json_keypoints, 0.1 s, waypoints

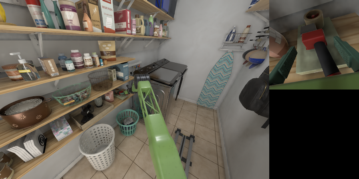R 1219 140 89, 64 61 -47, 69 -72 -1, 94. Base. Camera 30 178 782, 86 -16 -48, -18 -98 0
{"arm": {"points": [1142.9, 66.5, 145.2, 1179.7, 181.1, 89.1, 1258.6, 98.9, 88.5]}, "base": [0.0, 0.0, 0.000]}

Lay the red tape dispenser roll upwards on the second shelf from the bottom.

{"arm": {"points": [1167.3, 90.7, 138.0, 1202.9, 204.1, 78.7, 1281.8, 121.8, 78.2]}, "base": [-0.3, 0.3, -0.001]}
